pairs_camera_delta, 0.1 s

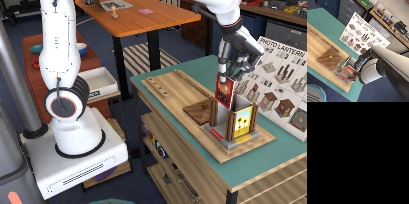R 250 -80 868, -13 87 48, 85 -15 50, 0, tips 22 50 177, 33 69 172, 4 67 169, -14 61 79, -31 60 72. Base. Camera 688, -7 -84 -54

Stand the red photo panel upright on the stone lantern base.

position x=+0 y=+5 z=+2 rotation rx=+0.0 ry=+0.2 rz=-1.0 thumb thumb_x=+3 thumb_y=+24 thumb_z=-8 index index_x=-3 index_y=-11 index_z=-6 middle middle_x=+2 middle_y=-8 middle_z=-5 ring ring_x=+0 ring_y=+0 ring_z=+0 little little_x=+1 little_y=+0 little_z=+0 | base forward=+0 left=+0 turn_left=+0.0
